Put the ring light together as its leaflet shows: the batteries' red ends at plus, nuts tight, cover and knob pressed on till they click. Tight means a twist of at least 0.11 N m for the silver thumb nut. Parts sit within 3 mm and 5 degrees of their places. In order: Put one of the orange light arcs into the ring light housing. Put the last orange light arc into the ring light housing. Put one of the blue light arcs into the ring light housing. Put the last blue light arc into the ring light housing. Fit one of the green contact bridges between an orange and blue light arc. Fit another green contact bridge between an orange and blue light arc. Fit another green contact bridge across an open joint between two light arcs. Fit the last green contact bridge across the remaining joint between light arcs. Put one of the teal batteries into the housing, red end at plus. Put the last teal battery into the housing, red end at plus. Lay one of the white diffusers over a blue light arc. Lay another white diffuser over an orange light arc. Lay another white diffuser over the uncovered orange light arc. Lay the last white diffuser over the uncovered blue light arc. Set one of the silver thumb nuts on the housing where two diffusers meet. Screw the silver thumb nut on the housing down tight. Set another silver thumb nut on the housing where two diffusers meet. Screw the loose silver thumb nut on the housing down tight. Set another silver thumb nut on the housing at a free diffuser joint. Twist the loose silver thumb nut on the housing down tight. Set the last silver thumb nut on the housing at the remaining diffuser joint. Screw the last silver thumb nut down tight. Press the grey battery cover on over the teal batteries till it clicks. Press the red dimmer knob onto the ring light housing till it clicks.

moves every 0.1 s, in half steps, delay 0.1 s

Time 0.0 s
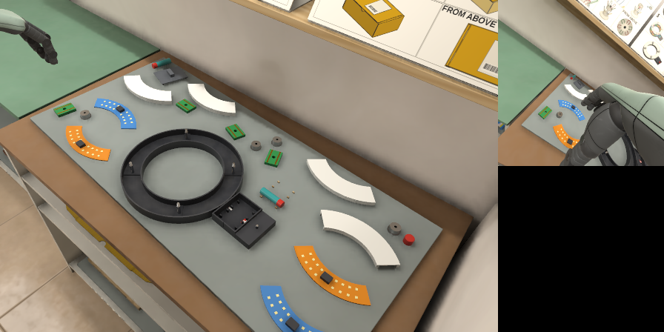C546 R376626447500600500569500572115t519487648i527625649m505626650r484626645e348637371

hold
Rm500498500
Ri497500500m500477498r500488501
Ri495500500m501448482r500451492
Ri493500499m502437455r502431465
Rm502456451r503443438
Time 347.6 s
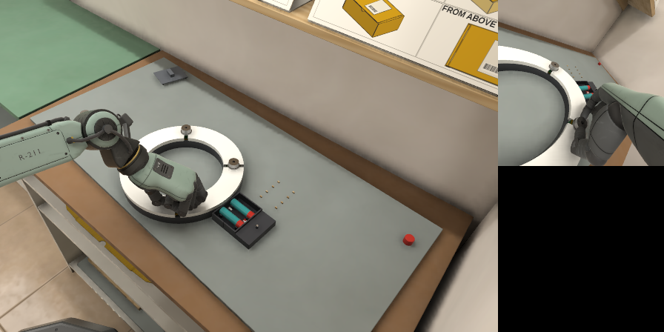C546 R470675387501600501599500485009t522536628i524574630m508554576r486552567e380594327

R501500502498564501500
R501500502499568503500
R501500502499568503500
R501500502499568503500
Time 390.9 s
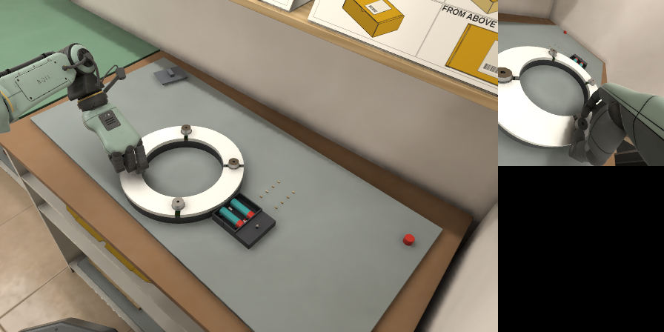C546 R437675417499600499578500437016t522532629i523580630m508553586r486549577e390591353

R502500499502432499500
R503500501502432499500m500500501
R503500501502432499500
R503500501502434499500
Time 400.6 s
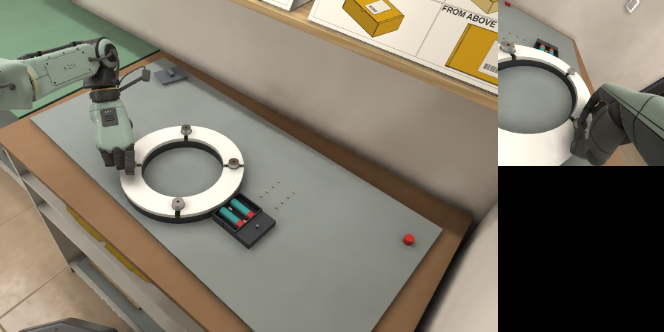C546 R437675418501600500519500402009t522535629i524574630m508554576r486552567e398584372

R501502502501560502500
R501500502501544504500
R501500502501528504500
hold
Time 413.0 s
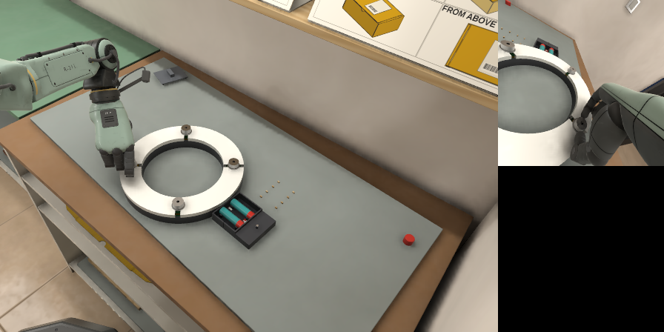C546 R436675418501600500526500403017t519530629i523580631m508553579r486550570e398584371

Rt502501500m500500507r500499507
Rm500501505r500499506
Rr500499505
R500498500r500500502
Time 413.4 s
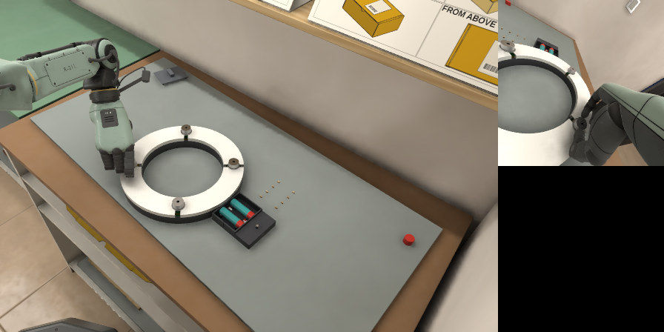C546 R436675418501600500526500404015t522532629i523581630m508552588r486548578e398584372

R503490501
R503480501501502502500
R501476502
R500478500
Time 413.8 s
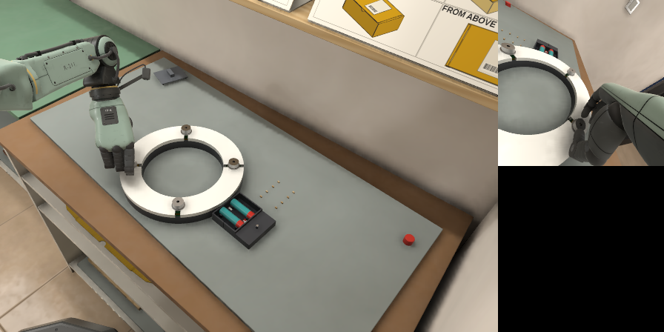C546 R437672418500600500525500403016t522532629i523581630m508553589r486548579e398585370

R500488500
hold
hold
hold
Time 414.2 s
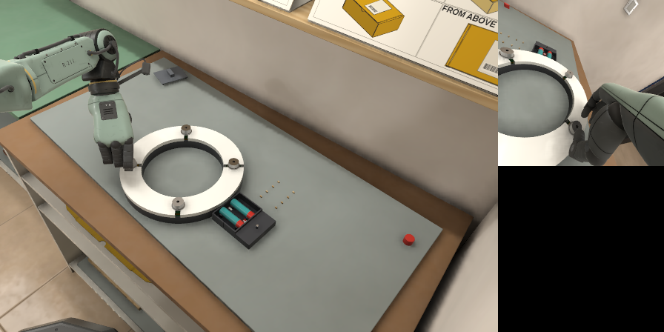C546 R437670418500600500525500403016t522532629i523581630m508553589r486548579e398585370

Ri500500501
Rt501497506i500506508m499500507
Rt501484516i501520517m498504527
Rt500469519i501535517m498531551
Rt498466512i506534508m501560550
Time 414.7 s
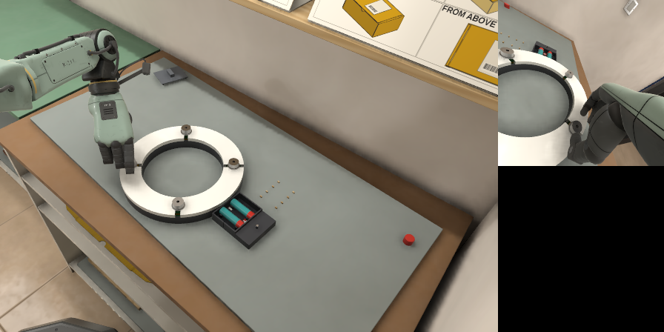C546 R437670418500600500525500403048t523514645i523604649m506559622r486548579e398585370

Rt498474502i503520500m501558528
R500498500t498487499i506506500m501535507
Rt498493499i504503500m501520500
R500500500m501511500
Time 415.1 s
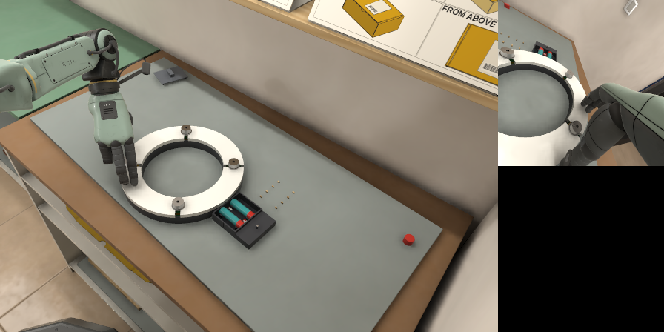C546 R437670418500600500525500403115t520488648i530625649m508620650r486548579e398585370

hold
R501498502500498500500t500502501i500499501m500497500
R500492506500496500500t500506501i500496500m500492500
R499484515500490500500t500509501i500493500m500490500
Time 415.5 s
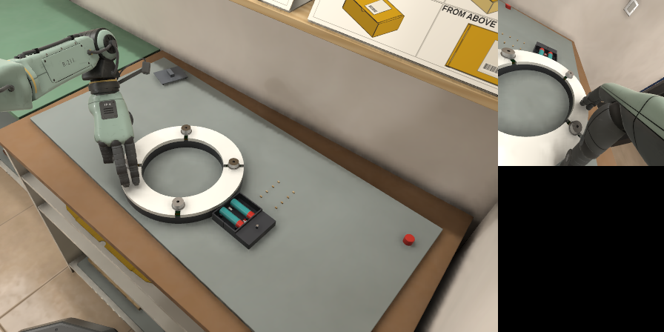C546 R437669418500600500527500404113t519489648i531622650m508621650r486548579e398585370

R502476538499476498500t500511501i500491500m500490500
R501476559501464497500i500491500m500490500
R501486577501454497500t501506500i500490500m500489500
R502496585501448497500t500503498i500490500m500489500
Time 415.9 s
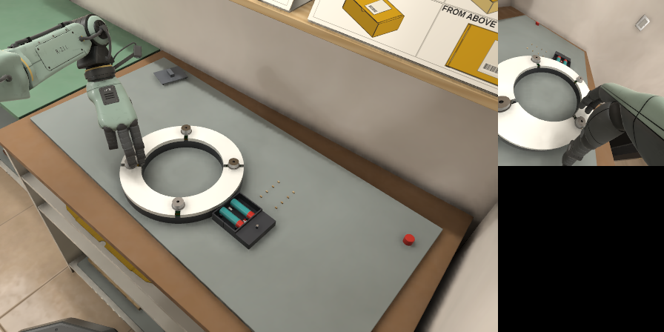C546 R437665431501600501551500414087t519502650i531609650m508608650r486548579e396583375

R504498588501446497500t500503498i500490500m500489500
R504498588503446497500t500506500i500490500m500490500
R504498588504446499500t500509500i500489500m500490500
R501500587504446499500t500510500i500489500m500489500
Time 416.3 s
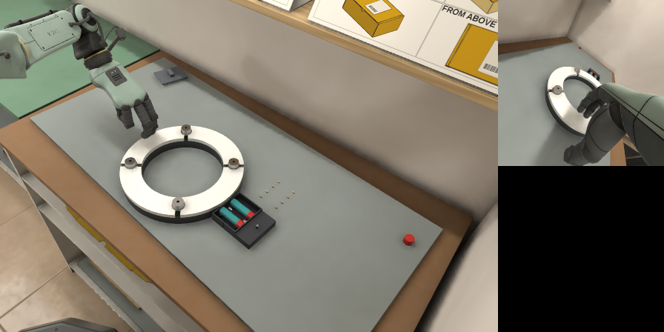C546 R438665451502600502582500442067t520508649i531596650m508594650r486548579e394578385

R503500587506446498500t500511500i500489500m500489500
R503500587506446498500t500511500i500490500m500489500
R503500587504448500500t500511500i500495500m500495500
R503500582504450500500t500511500i500495500m500496500
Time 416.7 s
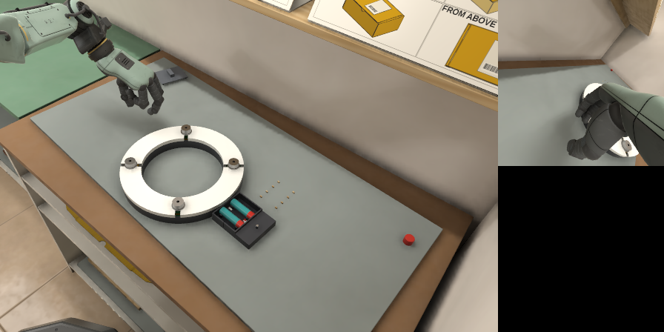C546 R438665470501600504598500480041t519522649i531583650m508581650r486548579e394572392

R505500569504458499500t500511500i500495500
R504500550504468499500t500502499i500497499m500497499
R503500531504480500500t501510498i499492499m500493498r500500498
R502500512504492500500t500502500i500499500m500499500r500500501
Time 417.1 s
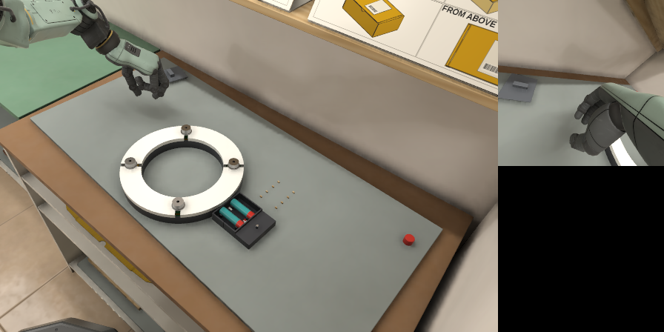C546 R439665481500600505600500504029t520530648i531579649m508578650r486548579e395568397

R501500504t500502501i500501501m500502501r500500501
Rt500503500i500500499m500501500r500500501
R500500500500500500500t500501500i500501500m500502500
R500500500m500501500
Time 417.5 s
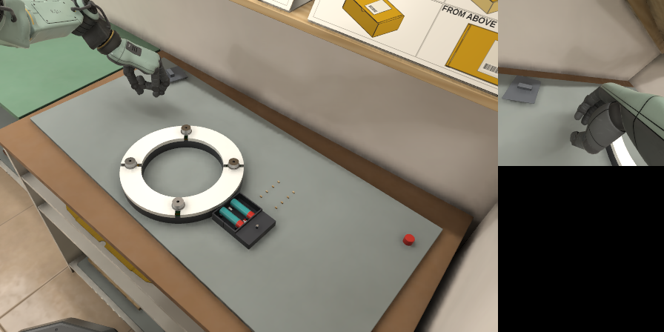C546 R439665482500600506600500506023t520535648i530577649m508578649r486548580e396568397

hold
hold
Re500510494
hold
Re498520490
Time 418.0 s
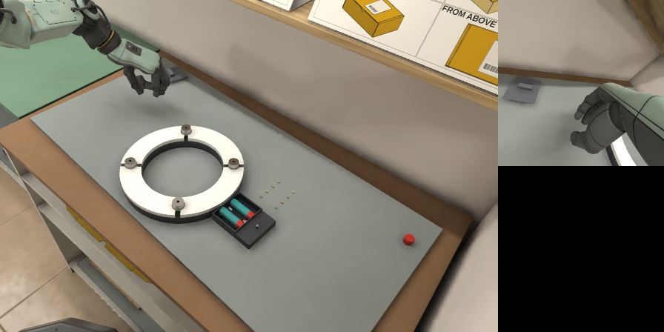C546 R439665483500600507600500506025t520534648i530578650m508578650r486548580e396569397

R500498500e499528485
Re499530485
Re498528488
Re498532488
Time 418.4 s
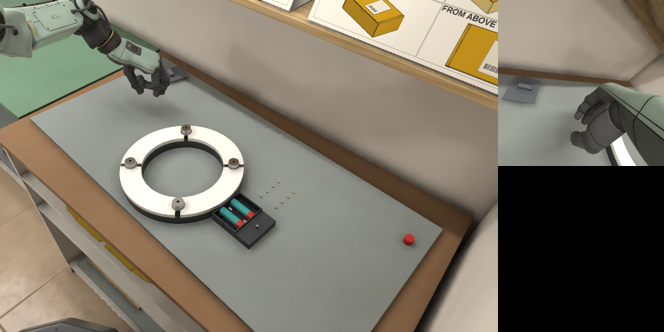C546 R439664483500600507600500506025t520534648i530578650m508578650r486548580e395576394

Re498536488
Re498536488
Re498538488
Re498540488
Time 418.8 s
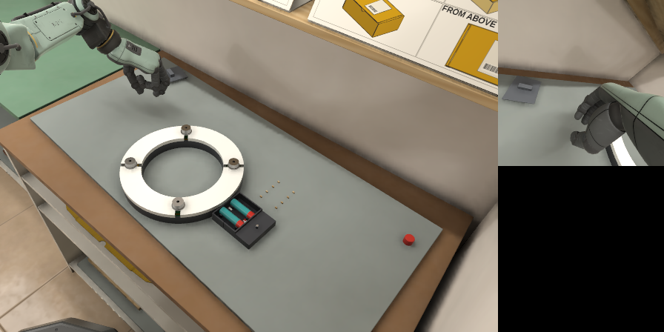C546 R439665483500600507600500506025t520534648i530578650m508578650r486548580e395584391

Re498542490
Re499542492
Re499542492
Re500542494
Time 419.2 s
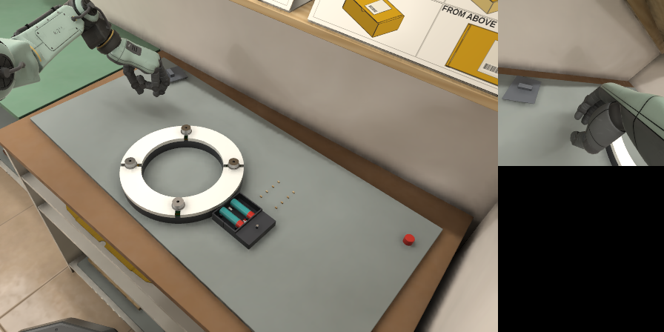C546 R439665483500600507600500506025t520534648i530578650m508578650r486548580e394593389

Re500542496
Re500542496
Re499542498
Re500542500
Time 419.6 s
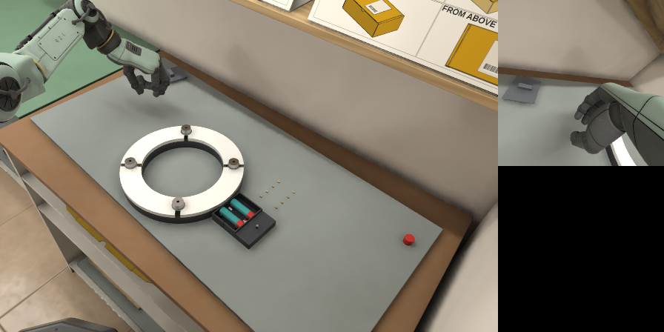C546 R439665482500600507600500506025t520534648i530578650m508578650r486548580e394603388

Re500542500
Re501540502
Re501538502
Re501538504
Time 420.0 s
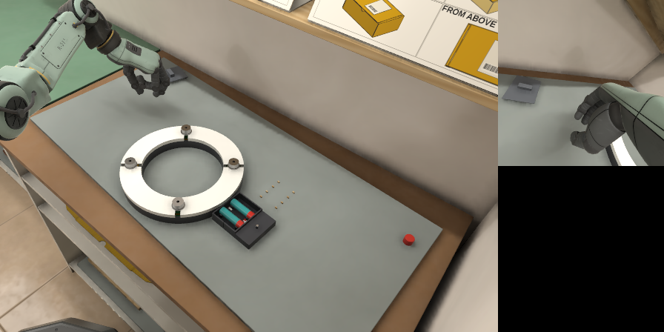C546 R439665482500600507600500506025t520534648i530578650m508578650r486548580e394612388

Re501538504
Re502536506
Re502534506
Re502534506
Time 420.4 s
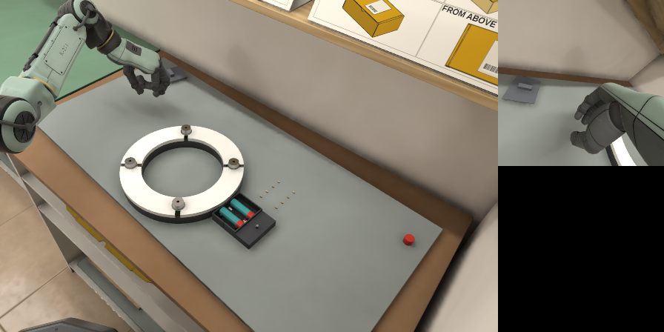C546 R439664483500600507600500506025t520534648i530578650m508578650r486548580e394621389

Re501534508
Re501534508
Re501534508
Re502534510
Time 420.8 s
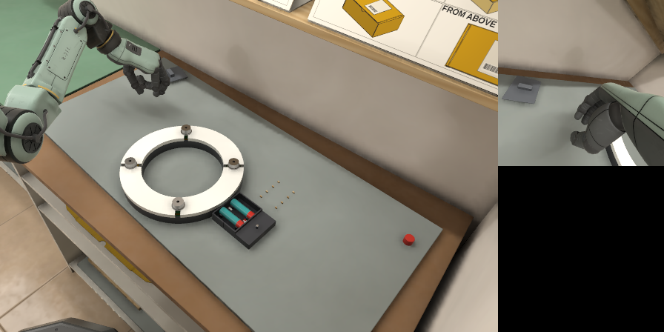C546 R439665482500600507600500506025t520534648i530578650m508578650r486548580e394628390

Re502534510
Re502532512
Re502532512
Re502532512
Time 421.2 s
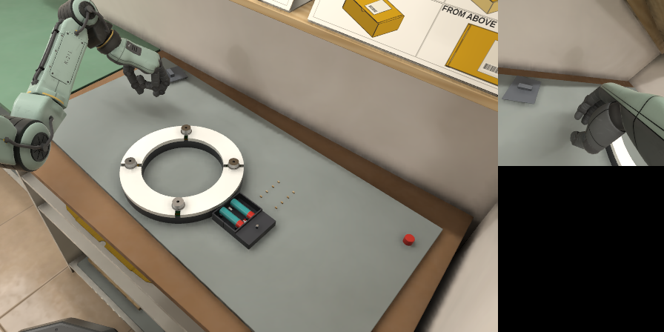C546 R439664483500600507600500506025t520534648i530578650m508578650r486548580e395636392

Re502530512
Re502524510
Re502520510
R500502500e501518508
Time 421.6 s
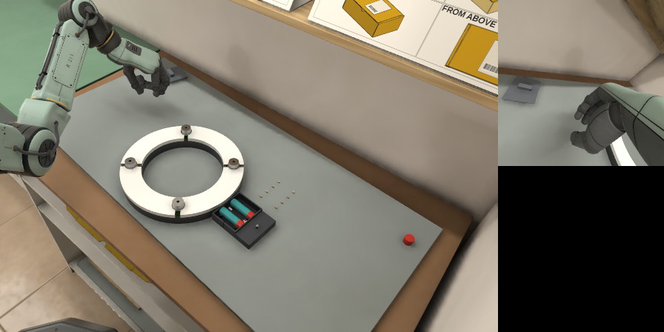C546 R439664483500600507600500506025t520534648i530578650m508578650r486548580e395642395

Re503518507
Re502514506
Re502512506
Re502510506
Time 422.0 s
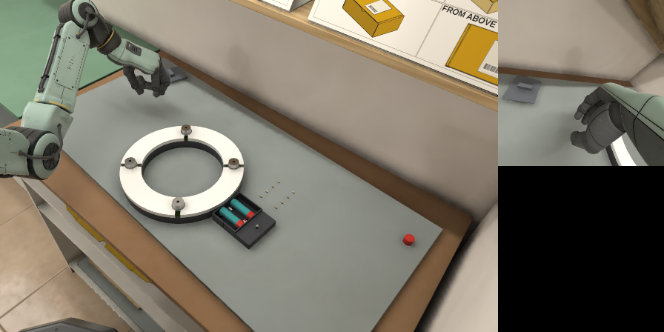C546 R439665483500600507600500506025t520534648i530578650m508578650r486548580e396645396

hold
Re501506502
R500502500
hold
